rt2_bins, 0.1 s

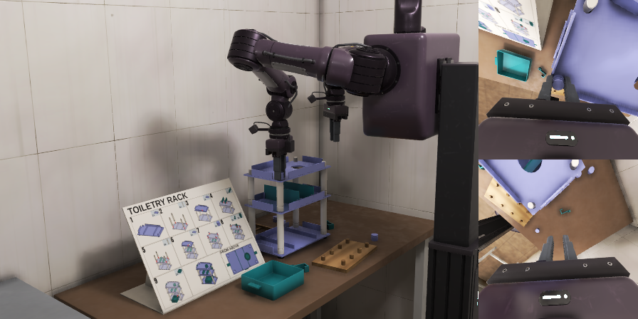R 413 -270 351, 1 0 -100, 78 -62 1, 18. L 430 60 279, 0 0 -100, 17 -98 0, 23. Base. Camera -526 1471 685, 61 -77 -20, -79 -62 -3

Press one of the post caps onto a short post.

0 128 128 128 128 128 128 212 128 128 126 128 128 128 254 128 128 128
